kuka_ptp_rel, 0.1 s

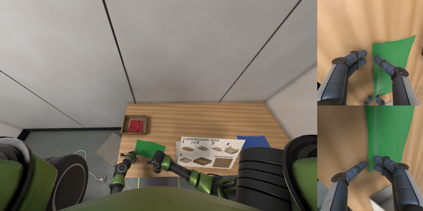R joints -62 -18 99 17 -87 71, 212 -5 23, 37 -7 -93, 91 -16 37, 14, tips 0 -16 145, 12 15 146, -12 15 146. L joints 7 -44 105 66 -24 99, 246 185 24, 23 -8 -97, 91 -33 25, 14, tips 0 16 146, 12 -15 147, -12 -15 147. Torso joints 757. Base. Camera 101 0 971, 56 0 -83, -1 -100 0

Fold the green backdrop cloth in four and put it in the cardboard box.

R: GRIP(14.5)
L: PTP_REL {A1 0.10, A2 0.01, A3 -0.01, A4 0.01, A5 -0.08, A6 -0.06}
L: GRIP(14.4)
